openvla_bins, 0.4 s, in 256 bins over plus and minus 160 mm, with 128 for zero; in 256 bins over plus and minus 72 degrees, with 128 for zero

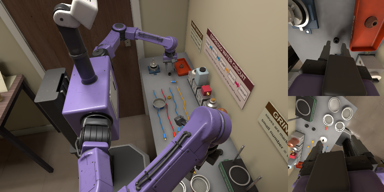R 165 207 563, 9 68 73, -69 57 -45, 94. L 183 -194 1294, 9 67 74, 100 -3 -9, 36. Base. Camera 888, -9 -68 -73

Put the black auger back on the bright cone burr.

128 128 128 128 128 128 255 129 129 129 128 128 128 97 128 128 128
